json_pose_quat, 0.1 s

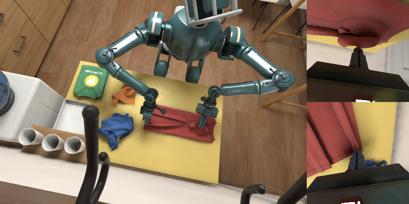R 524 -163 804, 51 -1 -86, 86 -1 51, 3. L 485 151 842, 75 -6 -66, 7 100 -1, 3. Base. Camera 735 -144 1796, -33 0 -94, -17 98 6
{"right": {"position": [0.524, -0.163, 0.804], "rotation": [0.189, 0.684, 0.679, 0.185], "gripper": 0.003}, "left": {"position": [0.485, 0.151, 0.842], "rotation": [0.415, 0.031, 0.909, -0.017], "gripper": 0.003}, "base": [0.000, 0.000, 0.000]}

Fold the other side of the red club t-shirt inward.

{"right": {"position": [0.517, -0.163, 0.796], "rotation": [0.212, 0.678, 0.673, 0.206], "gripper": 0.001}, "left": {"position": [0.471, 0.152, 0.820], "rotation": [0.434, 0.050, 0.899, -0.030], "gripper": 0.000}}
